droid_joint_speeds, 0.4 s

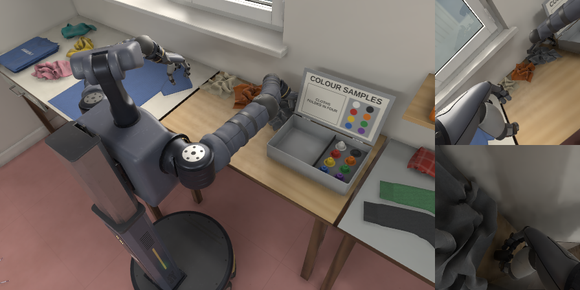R joints 86 6 -122 40 63 -80 61, 701 -257 29, -28 -51 -81, 87 -49 0, 20, tips 15 28 124, 24 64 126, 6 63 125, -10 40 63, -21 39 56. L joints 85 56 -57 136 75 -98 63, 423 179 262, 0 0 -100, -99 16 0, 49, tips 15 -15 125, 24 -79 126, 6 -79 126, -10 -40 66, -22 -39 60. Torso joints 600. Base. Camera -259 -649 1006, 47 47 -75, 61 -79 -11

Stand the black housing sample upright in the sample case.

[0.01, -0.01, 0.01, 0.00, 0.00, -0.02, -0.01, 0.95, 0.000, 0.000, 0.000, 0.000, 0.000, 0.000, 0.000, 0.000, 0.000, 0.000, 0.002, -0.010, -0.002, 0.002, -0.007, 0.00, 0.00, 0.00, 0.00, 0.00, 0.00, 0.00, 0.49, 0.000, 0.000, 0.000, 0.000, 0.000, 0.000, 0.000, 0.000, 0.000, 0.000, 0.000, 0.000, 0.000, 0.000, 0.000, 0.000, 0.000, 0.000, 0.000]
